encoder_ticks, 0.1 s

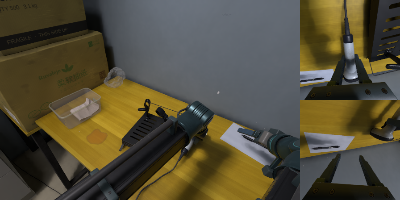R joints 61 78 91 44 -60 -32, 510 -702 123, 77 -14 -63, 47 79 40, 60. L joints -55 193 185 -11 -69 12, 579 -514 53, 35 -18 -92, 69 72 12, 28. Torso joints 534. Camera 169 -271 595, 79 -13 -60, -16 -99 0
2741,78,91,2549,1362,1682,60,1421,193,185,1921,1260,2187,28,534

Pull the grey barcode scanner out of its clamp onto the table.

2743,77,90,2556,1365,1678,60,1420,191,183,1916,1271,2197,0,523
